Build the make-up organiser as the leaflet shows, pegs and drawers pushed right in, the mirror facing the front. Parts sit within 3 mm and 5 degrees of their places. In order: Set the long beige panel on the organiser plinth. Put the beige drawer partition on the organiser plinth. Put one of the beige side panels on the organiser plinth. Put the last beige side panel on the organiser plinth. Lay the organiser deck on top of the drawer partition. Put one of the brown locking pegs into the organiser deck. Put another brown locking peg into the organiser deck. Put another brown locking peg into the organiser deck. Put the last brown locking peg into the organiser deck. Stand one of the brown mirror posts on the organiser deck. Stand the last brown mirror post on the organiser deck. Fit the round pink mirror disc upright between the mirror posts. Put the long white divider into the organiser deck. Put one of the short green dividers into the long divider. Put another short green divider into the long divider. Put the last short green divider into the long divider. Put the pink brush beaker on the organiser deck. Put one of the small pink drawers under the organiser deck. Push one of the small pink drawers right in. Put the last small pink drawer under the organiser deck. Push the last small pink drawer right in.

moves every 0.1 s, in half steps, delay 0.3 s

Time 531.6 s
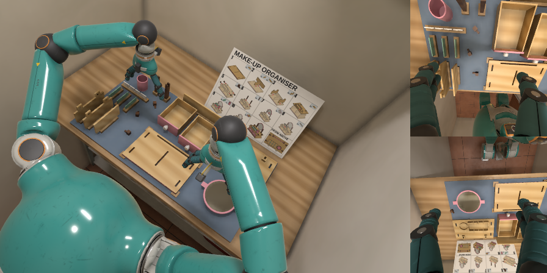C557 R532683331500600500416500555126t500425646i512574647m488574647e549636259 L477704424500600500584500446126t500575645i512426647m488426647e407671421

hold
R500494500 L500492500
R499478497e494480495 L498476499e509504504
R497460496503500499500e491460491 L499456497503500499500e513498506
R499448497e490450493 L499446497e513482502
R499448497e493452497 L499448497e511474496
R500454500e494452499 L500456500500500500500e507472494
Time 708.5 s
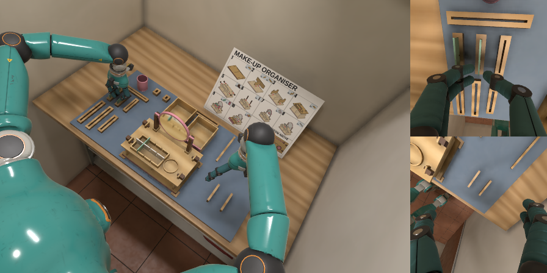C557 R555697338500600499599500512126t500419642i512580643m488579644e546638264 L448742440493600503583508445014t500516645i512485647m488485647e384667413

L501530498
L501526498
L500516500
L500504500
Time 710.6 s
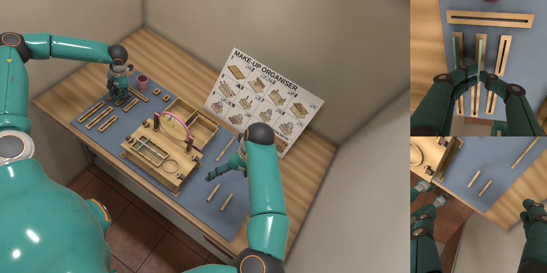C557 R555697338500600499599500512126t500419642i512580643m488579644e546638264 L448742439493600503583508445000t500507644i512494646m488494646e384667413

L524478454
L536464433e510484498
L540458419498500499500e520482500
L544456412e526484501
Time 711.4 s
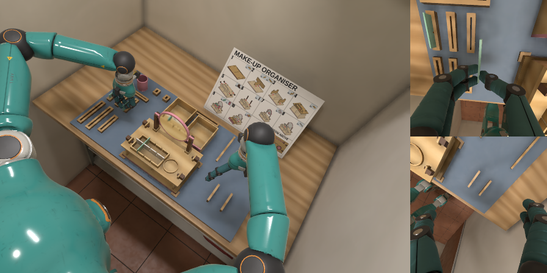C557 R555697338500600499599500512126t500419642i512580643m488579644e546638264 L459732419494600503583507445000t500507644i512494646m488494646e387663413

L545454410498500499500
L545454409
L545456409e569474490
L546456411e573472486
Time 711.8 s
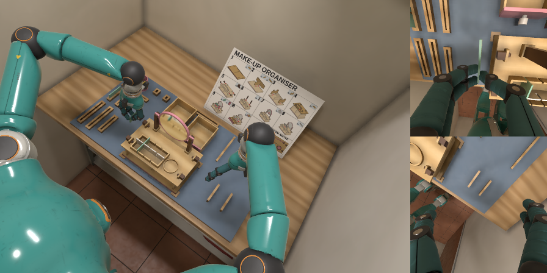C557 R555697338500600499599500512126t500419642i512580643m488579644e546638264 L469722400494600503583507445000t500507644i512494646m488494646e397660413

L545458413e576472480
L541480418498500499500e568482481
L535504430e561492483
L520528458
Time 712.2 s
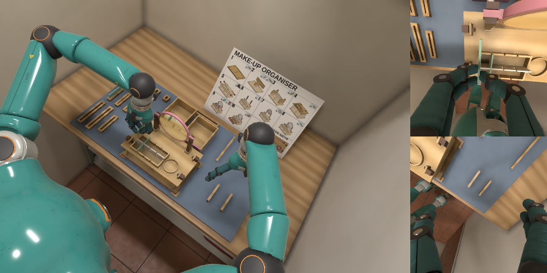C557 R555697338500600499599500512126t500419642i512580643m488579644e546638264 L478712380494600503583507445000t500507644i512494646m488494646e412655411

L506542487
L500532500
hold
hold
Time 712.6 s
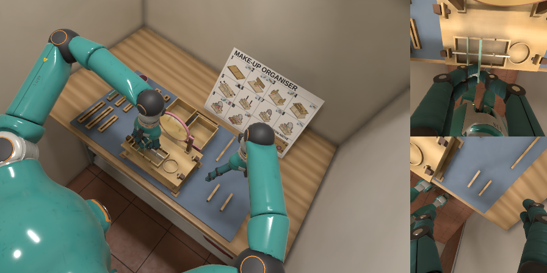C557 R555697338500600499599500512126t500419642i512580643m488579644e546638264 L484714368494600502583507445000t500507644i512494646m488494646e425653408

hold
L500508500
L499514502499502502500
L500516500
L500516500502500501500
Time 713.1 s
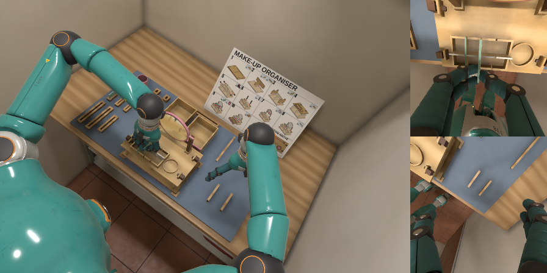C557 R555697338500600499599500512126t500419642i512580643m488579644e546638264 L484717368494600502583506445000t500507644i512494646m488494646e425655408

L500516500
L500516500
L500510500
hold
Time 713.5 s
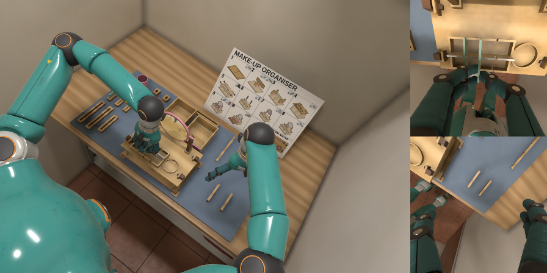C557 R555697338500600499599500512126t500419642i512580643m488579644e546638264 L484720368493600502583507445000t500507644i512494646m488494646e426657409

Lt500473483m500524486
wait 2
L500502500
L502504501
L500504500
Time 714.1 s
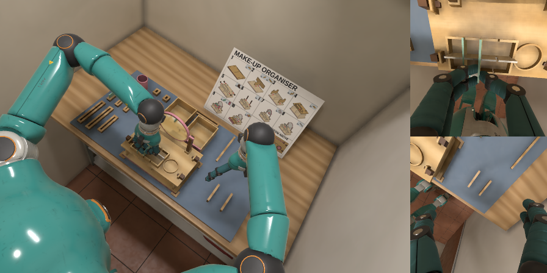C557 R555697338500600499599500512126t500419642i512580643m488579644e546638264 L484722368493600503583507445000t500507644i512494646m488494646e427658409

L497504501
L500504500
L503502499499500502500
L500502500
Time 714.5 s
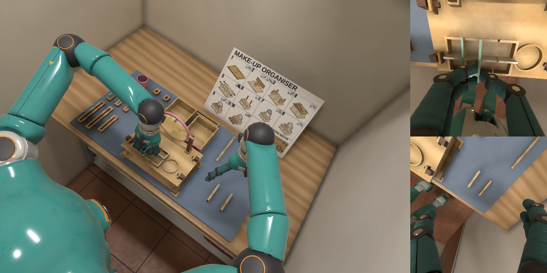C557 R555697338500600499599500512126t500419642i512580643m488579644e546638264 L484723368493600503583507445000t500507644i512494646m488494646e427658409

hold
L500502500
L501502498
hold
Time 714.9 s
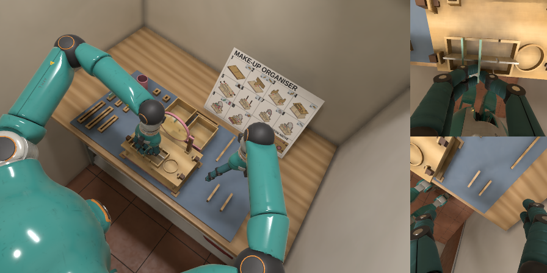C557 R555697338500600499599500512126t500419642i512580643m488579644e546638264 L484723368492600502583508445000t500507644i512494646m488494646e427658409

L500504500
hold
hold
hold
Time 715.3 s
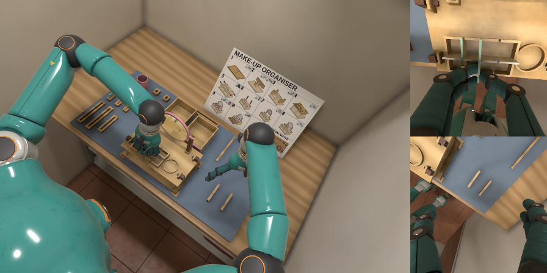C557 R555697338500600499599500512126t500419642i512580643m488579644e546638264 L484724368492600502583508445000t500507644i512494646m488494646e427659409

L500506500
L500512500
L500516500
L500514500t500479488i500517491m500519490
L500510500t500493497i500506498m500507498
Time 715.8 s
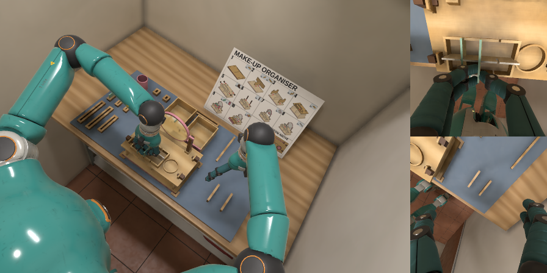C557 R555697338500600499599500512126t500419642i512580643m488579644e546638264 L484725368492600502583508445000t500507644i512494646m488494646e427659409

Lt500501500i500499500m500499500
Lt500502500i500498500m500498500
Lt500503500i500497500m500496500
Lt500503500i500496500m500495501
